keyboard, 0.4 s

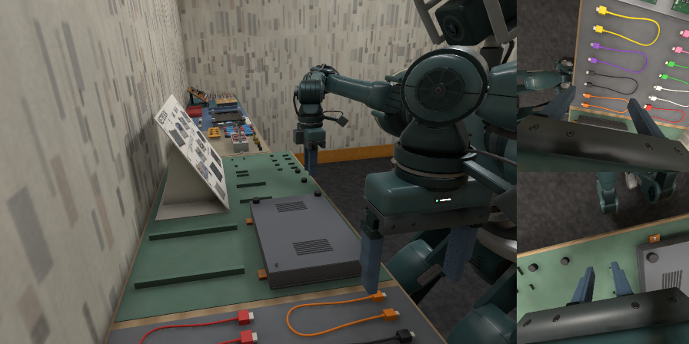R 129 327 828, 0 100 -1, 15 -1 -99, 30. L 161 248 290, 0 100 1, -99 0 -14, 90. Base. Camera 407, -2 37 93, 100 5 0

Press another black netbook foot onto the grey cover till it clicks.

R> a4 f22 w73
